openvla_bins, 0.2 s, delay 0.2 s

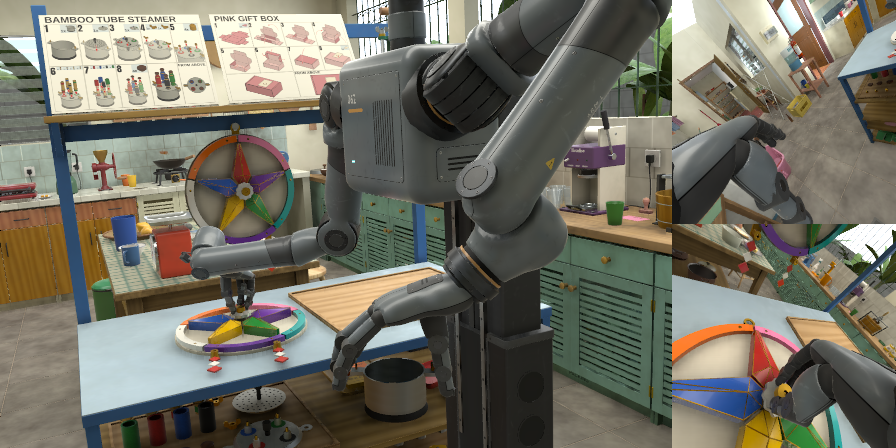R -261 219 1648, 7 98 18, 51 -19 84, 17, tips 19 30 123, 25 61 124, 6 65 125, -14 43 56. L 66 173 699, -13 97 20, 99 15 -7, 96, tips 17 13 122, 29 -106 123, 6 -107 125, -18 -107 121. Base. Camera 1381, -7 -98 -18

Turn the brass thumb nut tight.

128 129 129 131 152 133 2 126 124 129 128 130 129 128 128 128 128 128 128 128 128 128 128 128 128 255 128 128 128 128 128 128 128 128 128 128 128 128 128 128 128
